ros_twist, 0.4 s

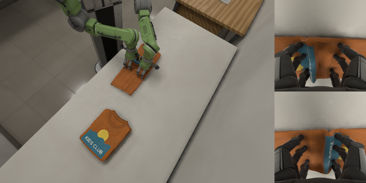R 316 19 818, 5 4 -100, -47 88 1, 83, tips 18 -52 146, 18 47 146, -18 46 146, -18 -47 146. L 411 66 818, -5 -1 -100, 45 -89 -1, 92, tips 18 54 146, 18 -54 146, -18 -50 146, -18 48 147. Base. Camera 776 -266 1622, -28 24 -93, 49 87 8

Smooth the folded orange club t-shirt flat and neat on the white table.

right_twist: {linear: {x: 0.002, y: -0.002, z: -0.002}, angular: {x: 0.00, y: 0.00, z: 0.00}}
right_gripper: {position: 0.067}
right_thumb: {thumb_x: 0.000, thumb_y: 0.012, thumb_z: 0.000}
right_index: {index_x: 0.000, index_y: -0.014, index_z: 0.001}
right_middle: {middle_x: 0.000, middle_y: -0.015, middle_z: 0.000}
right_ring: {ring_x: 0.000, ring_y: 0.012, ring_z: 0.000}
left_twist: {linear: {x: 0.000, y: 0.000, z: 0.000}, angular: {x: 0.00, y: 0.00, z: 0.00}}
left_gripper: {position: 0.070}
left_thumb: {thumb_x: 0.000, thumb_y: -0.011, thumb_z: -0.001}
left_index: {index_x: 0.000, index_y: 0.003, index_z: -0.001}
left_middle: {middle_x: 0.000, middle_y: 0.008, middle_z: 0.001}
left_ring: {ring_x: 0.000, ring_y: -0.010, ring_z: -0.001}
cmd_vel: {linear: {x: 0.000, y: 0.000}, angular: {z: 0.000}}
